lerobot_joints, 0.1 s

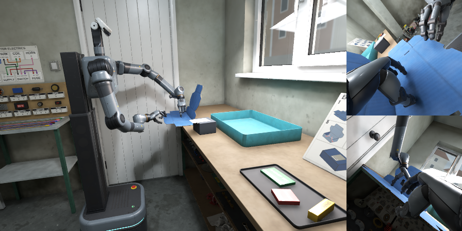R joints 9 15 -69 82 -92 -47 114, 436 138 813, 71 30 -63, 58 25 77, 47, tips 17 15 123, 26 78 125, 6 79 124, -13 40 67. L joints 77 48 -125 56 -1 53 57, 607 202 819, 5 -2 -100, 8 100 -1, 41, tips 18 -4 123, 27 -81 125, 6 -44 68, -13 -40 60. Torso joints 678. Base. Camera 273 -1329 1192, 16 96 -23, 98 -18 -6
{"right_j1.pos": 8.5, "right_j2.pos": 15.1, "right_j3.pos": -69.2, "right_j4.pos": 81.5, "right_j5.pos": -91.7, "right_j6.pos": -46.6, "right_j7.pos": 114.2, "right_grip.pos": 49, "right_thumb_x.pos": 16.9, "right_thumb_y.pos": 15.2, "right_thumb_z.pos": 123.4, "right_index_x.pos": 26.4, "right_index_y.pos": 78.1, "right_index_z.pos": 124.5, "right_middle_x.pos": 5.6, "right_middle_y.pos": 78.5, "right_middle_z.pos": 124.4, "right_ring_x.pos": -13.1, "right_ring_y.pos": 40.4, "right_ring_z.pos": 67.0, "left_j1.pos": 77.5, "left_j2.pos": 48.0, "left_j3.pos": -125.4, "left_j4.pos": 56.0, "left_j5.pos": -1.0, "left_j6.pos": 52.7, "left_j7.pos": 57.3, "left_grip.pos": 43, "left_thumb_x.pos": 18.3, "left_thumb_y.pos": -4.3, "left_thumb_z.pos": 123.5, "left_index_x.pos": 26.6, "left_index_y.pos": -80.8, "left_index_z.pos": 124.6, "left_middle_x.pos": 5.6, "left_middle_y.pos": -43.7, "left_middle_z.pos": 67.7, "left_ring_x.pos": -13.3, "left_ring_y.pos": -40.3, "left_ring_z.pos": 59.8, "t1.pos": 678.2, "forward.pos": 0.0, "left.pos": 0.0, "turn_left.pos": 0.0}

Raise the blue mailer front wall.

{"right_j1.pos": 11.2, "right_j2.pos": 14.2, "right_j3.pos": -68.1, "right_j4.pos": 78.0, "right_j5.pos": -91.1, "right_j6.pos": -45.0, "right_j7.pos": 116.4, "right_grip.pos": 49, "right_thumb_x.pos": 17.0, "right_thumb_y.pos": 15.0, "right_thumb_z.pos": 123.4, "right_index_x.pos": 26.3, "right_index_y.pos": 78.3, "right_index_z.pos": 124.6, "right_middle_x.pos": 5.6, "right_middle_y.pos": 78.2, "right_middle_z.pos": 124.4, "right_ring_x.pos": -13.1, "right_ring_y.pos": 40.4, "right_ring_z.pos": 67.2, "left_j1.pos": 75.5, "left_j2.pos": 46.6, "left_j3.pos": -124.9, "left_j4.pos": 53.5, "left_j5.pos": 0.0, "left_j6.pos": 53.9, "left_j7.pos": 55.7, "left_grip.pos": 47, "left_thumb_x.pos": 17.2, "left_thumb_y.pos": -4.7, "left_thumb_z.pos": 123.5, "left_index_x.pos": 27.6, "left_index_y.pos": -88.0, "left_index_z.pos": 124.6, "left_middle_x.pos": 5.6, "left_middle_y.pos": -43.7, "left_middle_z.pos": 69.7, "left_ring_x.pos": -13.3, "left_ring_y.pos": -41.3, "left_ring_z.pos": 61.8, "t1.pos": 677.5, "forward.pos": 0.0, "left.pos": 0.0, "turn_left.pos": 0.0}
